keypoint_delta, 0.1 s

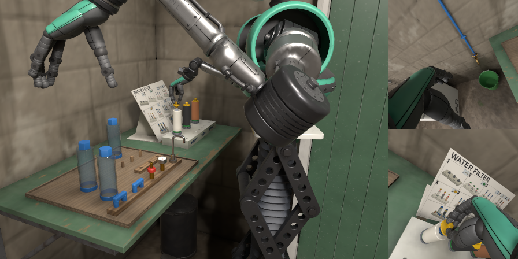R -86 326 1508, -1 100 0, -84 -1 55, 5, tips 16 35 124, 24 57 125, 6 54 125, -10 43 56, -22 42 51. L -204 80 536, 0 100 0, 100 0 -8, 96, tips 15 12 123, 21 -106 124, 4 -106 125, -13 -107 122, -28 -104 102. Base. Camera 542, 0 30 95, 100 -1 0

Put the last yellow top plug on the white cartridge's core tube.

R501503502495499503504499497t501509497i499494498m500497498r500500500l501500501 L500500500 B500500500
